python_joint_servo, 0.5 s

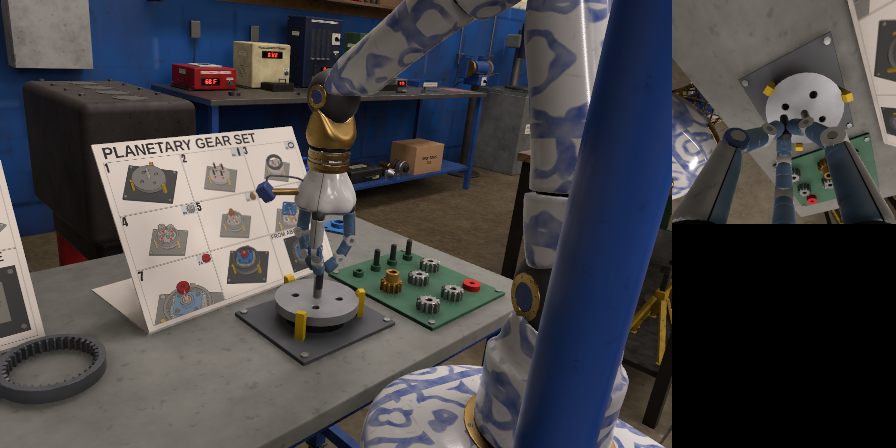R joints 14 12 32 119 -7 51 62, 417 98 113, 0 1 -100, 77 -64 0, 6, tips 0 -8 146, 11 6 147, -11 6 146. Torso joints 505. Base. Camera -254 447 444, 83 -46 -33, -46 -88 7
arm.servo_j([0.247, 0.207, 0.562, 2.080, -0.131, 0.884, 1.086])
arm.gripper.move(0.006)
arm.move_thumb(0.000, -0.008, 0.146)
arm.move_index(0.011, 0.006, 0.147)
arm.move_middle(-0.011, 0.006, 0.146)
torso.move(0.505)
base.move(0.000, 0.000, 0.000)

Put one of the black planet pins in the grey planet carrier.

arm.servo_j([0.182, 0.236, 0.537, 2.156, -0.243, 0.744, 1.215])
arm.gripper.move(0.000)
arm.move_thumb(0.000, 0.001, 0.141)
arm.move_index(-0.003, -0.001, 0.138)
arm.move_middle(0.003, -0.002, 0.138)
